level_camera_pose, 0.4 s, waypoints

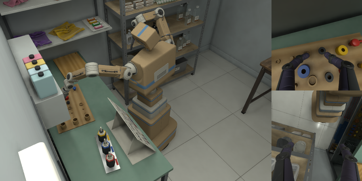R 0 1162 1891, 0 100 0, -68 0 -73, 126, tips 0 -74 146, 0 74 147. L -641 1325 1280, -53 84 -7, -26 -9 96, 42, tips 0 30 146, 0 -29 146. Base. Camera 1400, 0 68 73, 100 1 0
R500791723500600500432500427126t500500500i500500500 L340831570447584493474491596042t500500500i500500500 B500500500

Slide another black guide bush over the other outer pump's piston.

L334835574442581493488500599042
